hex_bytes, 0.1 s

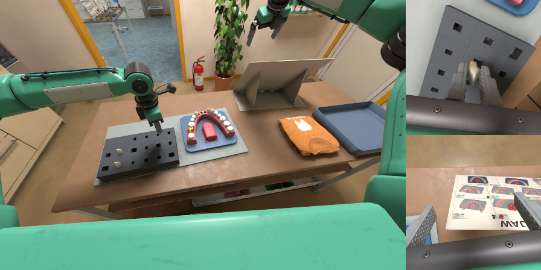R 260 204 707, 2 91 42, 95 -15 28, 110. L -179 408 361, 0 100 0, 47 0 -89, 17. Base. Camera 545, 0 78 62, 100 0 0

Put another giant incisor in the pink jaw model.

8008008008008008000009227AB7FA7FF809796FFF800800800
